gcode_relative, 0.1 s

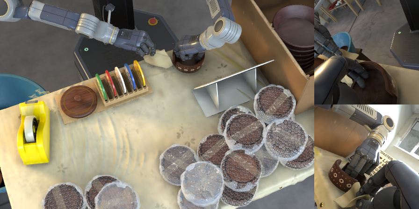R 452 -78 54, 38 47 -80, 57 56 60, 0, tips 18 36 125, 25 46 124, 7 45 124, -10 43 55, -22 42 50. L 515 38 24, -1 0 -100, 73 69 0, 41, tips 15 -24 123, 19 -88 125, 6 -73 125, -10 -37 59, -21 -37 54. Camera 1364 -508 1408, -46 22 -86, 46 89 -2

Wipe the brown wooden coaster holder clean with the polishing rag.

T2 G91 G1 X-0.3 Y-2.2 Z0.1 A0.0 B-0.2 C7.9 S63.6
